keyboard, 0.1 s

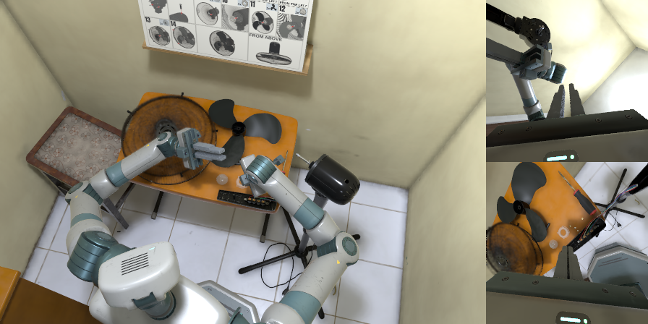R -26 1436 619, -17 95 26, 38 31 -87, 1. L -106 1226 623, 76 -50 -42, -14 -75 65, 12. Base. Camera 2259, -3 90 44, 100 3 0

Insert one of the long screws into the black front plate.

R> d2 r24 s8 i2 q1 j3 z2
